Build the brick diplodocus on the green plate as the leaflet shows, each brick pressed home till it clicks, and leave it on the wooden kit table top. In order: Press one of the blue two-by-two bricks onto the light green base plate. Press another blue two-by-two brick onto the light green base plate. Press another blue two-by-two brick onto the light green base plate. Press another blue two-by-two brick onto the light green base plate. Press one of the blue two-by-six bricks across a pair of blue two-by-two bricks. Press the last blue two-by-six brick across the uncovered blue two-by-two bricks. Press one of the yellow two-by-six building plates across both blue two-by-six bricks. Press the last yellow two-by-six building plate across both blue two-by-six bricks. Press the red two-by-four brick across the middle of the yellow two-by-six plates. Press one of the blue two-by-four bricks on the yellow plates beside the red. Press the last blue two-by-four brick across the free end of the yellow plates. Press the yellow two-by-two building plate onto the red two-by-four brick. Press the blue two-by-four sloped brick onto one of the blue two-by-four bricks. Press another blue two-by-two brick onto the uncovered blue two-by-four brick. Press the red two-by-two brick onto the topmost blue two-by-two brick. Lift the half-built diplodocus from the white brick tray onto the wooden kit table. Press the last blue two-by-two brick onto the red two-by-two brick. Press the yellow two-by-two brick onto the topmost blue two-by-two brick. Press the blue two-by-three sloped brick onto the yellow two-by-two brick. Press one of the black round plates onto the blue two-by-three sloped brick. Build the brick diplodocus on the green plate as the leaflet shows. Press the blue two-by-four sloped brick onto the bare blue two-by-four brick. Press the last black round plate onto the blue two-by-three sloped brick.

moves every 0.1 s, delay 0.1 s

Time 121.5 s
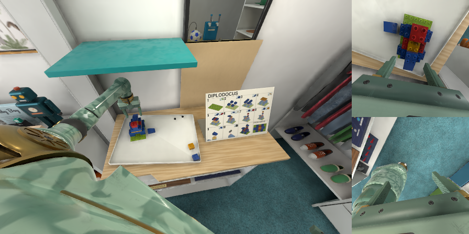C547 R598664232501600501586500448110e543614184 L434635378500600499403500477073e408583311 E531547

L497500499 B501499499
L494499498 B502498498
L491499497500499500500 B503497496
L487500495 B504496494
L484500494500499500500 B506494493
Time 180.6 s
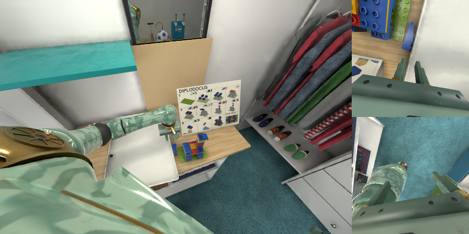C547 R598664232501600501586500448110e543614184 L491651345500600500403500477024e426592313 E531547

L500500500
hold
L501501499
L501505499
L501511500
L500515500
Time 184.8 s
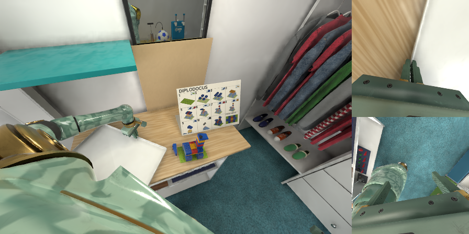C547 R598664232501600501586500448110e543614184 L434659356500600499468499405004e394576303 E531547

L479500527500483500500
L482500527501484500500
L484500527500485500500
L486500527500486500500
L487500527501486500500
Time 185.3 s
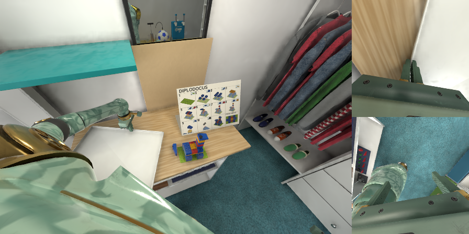C547 R598664232501600501586500448110e543614184 L424659370500600500495500400004e401579308 E531547

L488500525500486500500
L489500524500487500500
L490500520500489500500
L492500515500490500500
L495500510500493500500
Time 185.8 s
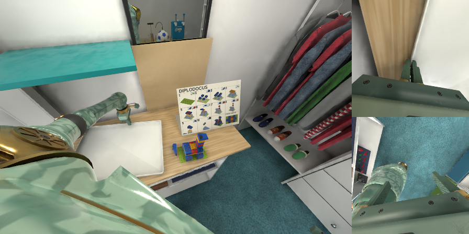C547 R598664232501600501586500448110e542614184 L418659382500600500516500401004e410580315 E531547

L497500507500495500500
hold
hold
hold
L500500500500499500512
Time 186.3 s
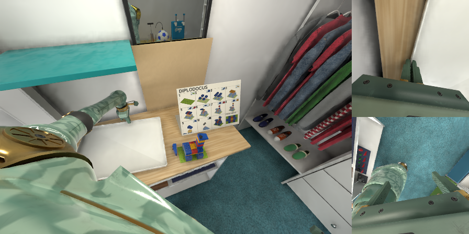C547 R598664232501600501586500448110e543614184 L417659385500600500521500402003e412580317 E531547

hold
hold
L500500499
L500499499
L500495500
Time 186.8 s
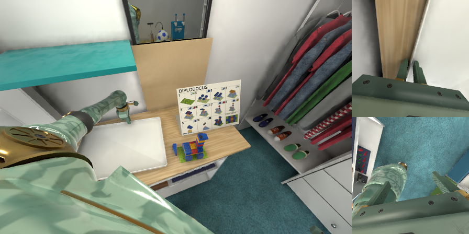C547 R598664232501600501586500448110e543614184 L417659384500600500522500402015e412580317 E531547

L500489500
L499485500
L501483498500500499500
L512486492501501496500
L524491484502502493540
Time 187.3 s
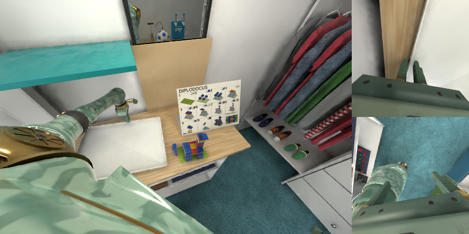C547 R598664232501600501586500448110e543614184 L417653384501600500522500402015e407578314 E531547

L534494478502502491540
L539496475502502489540
L542498473502502488500
L542499472502502488500e488505483
L542499472501502488500
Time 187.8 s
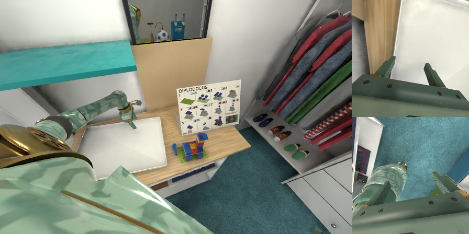C547 R598664232501600501586500448110e543614184 L436651372518598504519501402076e398578305 E531547

L542499472501502488500
L542499473502502488500
L541499473502502488500
L541499472502503488500
L541499473501503488500
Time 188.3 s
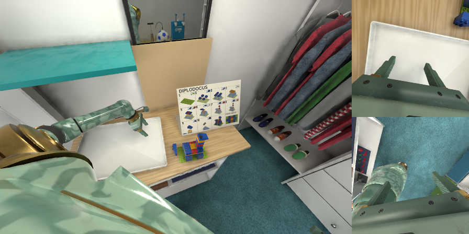C547 R598664232501600501586500448110e543614184 L458651358538592506515500401076e395582298 E531547

L542498472501502488500e505517485
L541498473501502489500e506519484
L541498472502502489500e508519484
L541499472501502488500e509518484
L541499472501502488500e512519483
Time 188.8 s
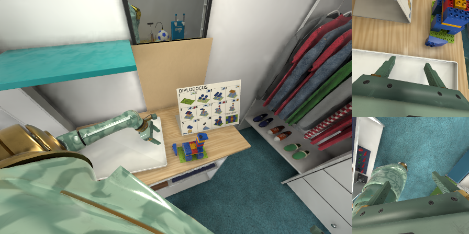C547 R598664232501600501586500448110e543614184 L479650343556583507511500401076e398591290 E531547

L539500473501503489500e514520483
L536502476501502490500
L530504480501502491500
L518503487
L506501495
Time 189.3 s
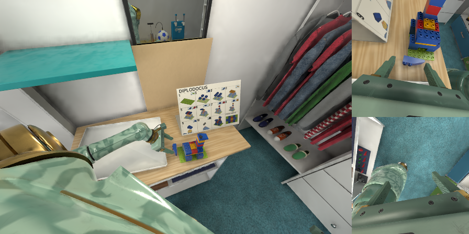C547 R598664232501600501586500448110e542614184 L498651331570571505507500400076e405599283 E531547

hold
hold
hold
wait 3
L501506499
L502511498500501500500
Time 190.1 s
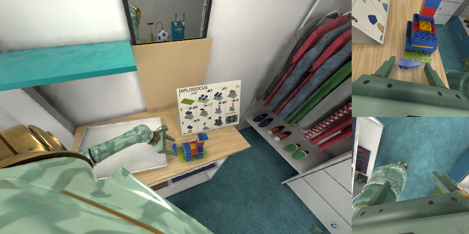C547 R598664232501600501586500448110e543614184 L498652331570571505507500400076e405600282 E531547

L502514498
L501513500
L500510500
L499507500
hold
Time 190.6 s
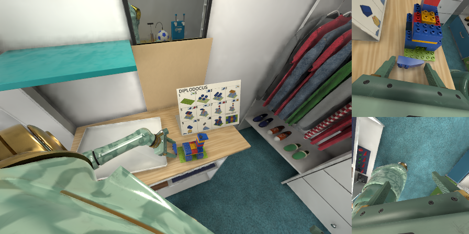C547 R598664232501600501586500448110e543614184 L499658330570571505506500400076e407601282 E531547

L500501500
hold
L500500500500500500460
L500500500500500500460
L500499500500500500460
L500499500500500500490
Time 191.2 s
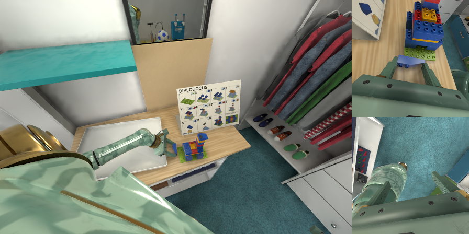C547 R598664232501600501586500448110e543614184 L499658330570571504506500400062e408602282 E531547

L500500500500500500490
L500500500500500500490
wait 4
L500496499
L500491499
L500485500
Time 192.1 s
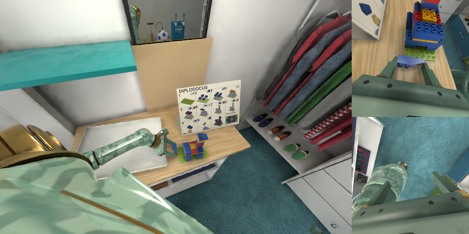C547 R598664232501600501586500448110e543614184 L499657330570571505506500400062e407601282 E531547

L499481500500501501500
L494478499500505506500e492490513
L489478499500509511500
L483484499500513517500
L479491498501515522500
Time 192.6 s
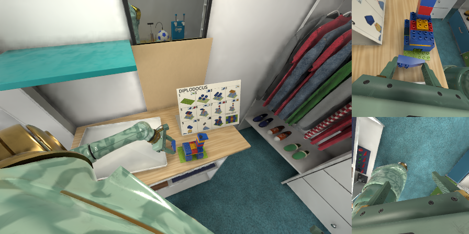C547 R598664232501600501586500448110e543614184 L497648330565576501500501400062e404597287 E531547

L476496499503516524500
L475499500504517524500
L475501500505517523500
L475501501506516523500
L476501502508516523500e511497514
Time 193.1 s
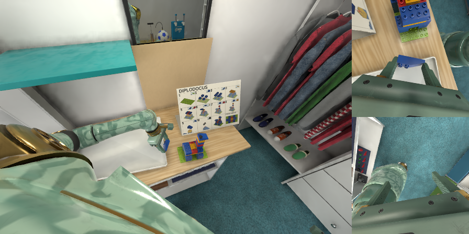C547 R598664232501600501586500448110e543614184 L483646330524597493469501405062e405587304 E531547

L476500503510516522500
L477500503511516522500
L476500504512516521500
L477499504513516520500
L478499505514516519500
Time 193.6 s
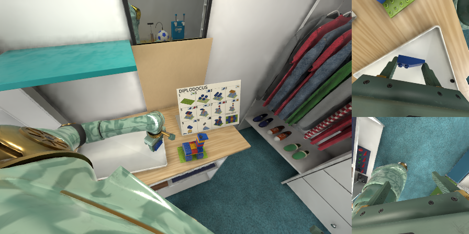C547 R598664232501600501586500448110e543614184 L472646331489599508445501416062e408586308 E531547

L479500505516516518500
L479501506517516517500
L479503506517516516500
L480507505517515515500
L484515504516514512500
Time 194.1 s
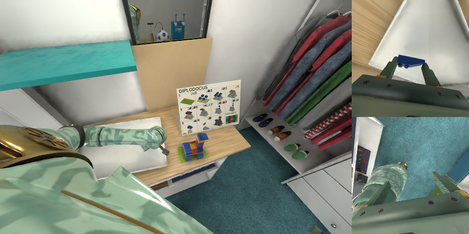C547 R598664232501600501586500448110e543614184 L460647335466583544421500439062e407588306 E531547

L488521503513511509500
L493520502508506505500
L498516501
L500511500
L500507500
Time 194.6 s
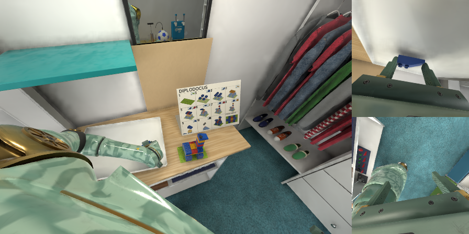C547 R598664232501600501586500448110e543614184 L455656336464570561414500449062e408590304 E531547

L500503500
hold
hold
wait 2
L500501500
L500502500500500500510
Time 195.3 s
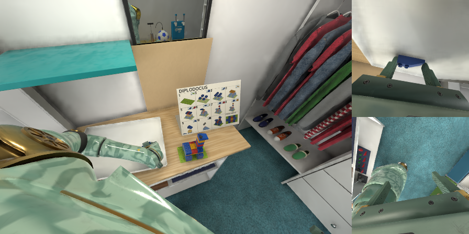C547 R598664232501600501586500448110e543614184 L455658336464571561414500449062e409590304 E531547

hold
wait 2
L500499500
L500493500
L500486500
L500482499
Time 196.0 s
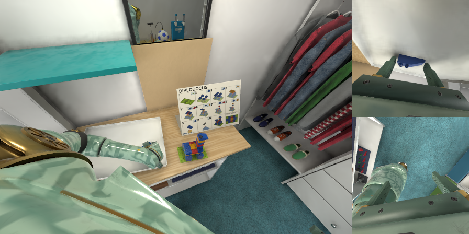C547 R598664232501600501586500448110e543614184 L455656336464571561414500449072e408590304 E531547

L499482499
L499488500500496498500
L500496500499492496500
L501500500498488493500
L501500500498485491500
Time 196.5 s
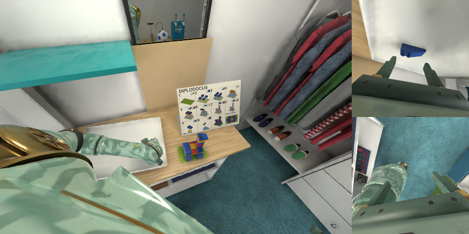C547 R598664232501600501586500448110e543614184 L455650336463572559417503445072e407589303 E531547

L501499500497483490500
L501499500497483490500
L501500500497483490500
L501500500497483491468
L501500500497482491500
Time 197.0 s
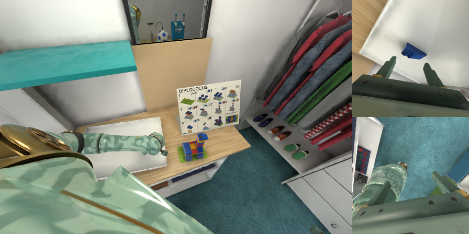C547 R598664232501600501586500448110e543614184 L456650336461582542440513421072e408591302 E531547

L501500500498482490500
L501500500498483490500
L501500500498483490500e496495503
L501500500497483490500
L501500500497483490500
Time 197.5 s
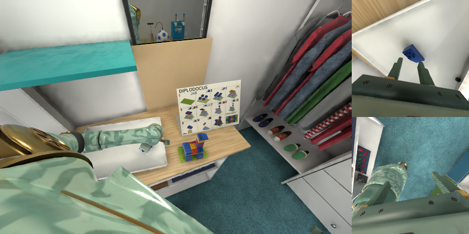C547 R598664232501600501586500448110e543614184 L457651336465590527471517406040e407590303 E531547

L501501500497483490500
L500501500497483490500
L501501500497483490500
L501501500498483490500
L501501500498483490500
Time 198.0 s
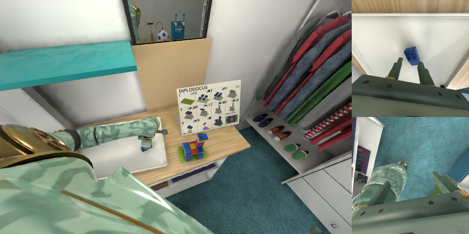C547 R598664232501600501586500448110e543614184 L457651336476596513504514401040e404587302 E531547

L501501500497483490500
L501501500497483490500
L501502500497483490500
L501502500498483491500
L500501500498485492500
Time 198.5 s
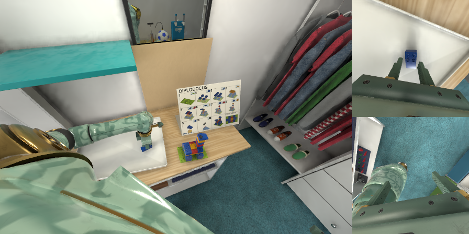C547 R598664232501600501586500448110e543614184 L458652336491600503537506407040e400585300 E531547

L500501500498488493500
L500501500499492495500e496501494
L501500500500496497500
hold
hold
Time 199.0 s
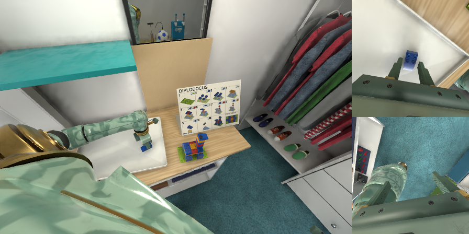C547 R598664232501600501586500448110e543614184 L458652336500600500551500414040e398585298 E531547

hold
L499503499
L499506499
L499509499
L499509500
L500507500500499500500
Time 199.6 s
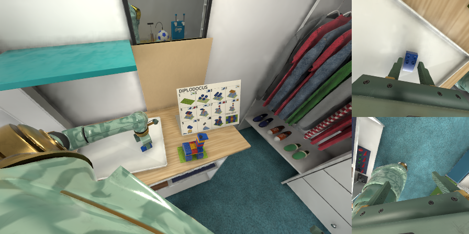C547 R598664232501600501586500448110e543614184 L458655336500600500551500414040e398586297 E531547

L500504500
L500502500
hold
hold
L500500499500500500460
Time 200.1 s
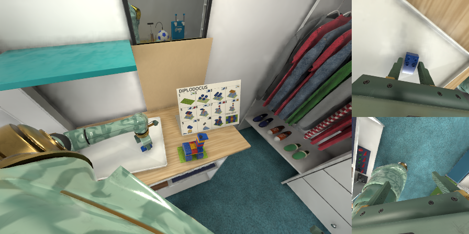C547 R598664232501600501586500448110e543614184 L458657336500600500552500415040e399587297 E531547

hold
hold
hold
L501499500
L508494499500502500500
L518488497500504500500
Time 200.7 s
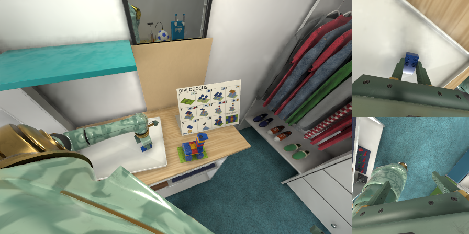C547 R598664232501600501586500448110e543614184 L458657336500600500552500414030e399587297 E531547

L530483494500505500500
L538480492500507500500
L543480491500508500500
L545480492500508500500e534514514
L546480491499508500500e538513515
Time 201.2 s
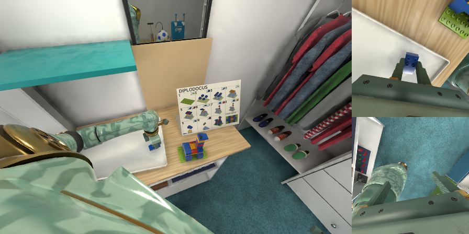C547 R598664232501600501586500448110e543614184 L475648333500600500542500409030e412592304 E531547

L547481490499508500500e539510516
L546482491500508500500e540507516
L546483491500508500500e542504515
L545485491500508499500e542502513
L542488491500508499500e540502510
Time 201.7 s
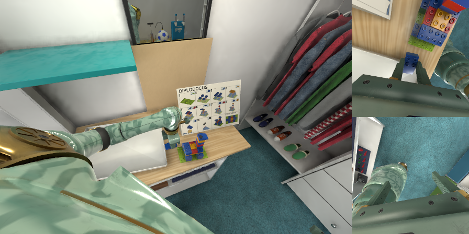C547 R598664232501600501586500448110e543614184 L497639329500600500530500404030e429595311 E531547

L533495493500506499500
L522501495500504500500
L510505498
L503505499
L500504500
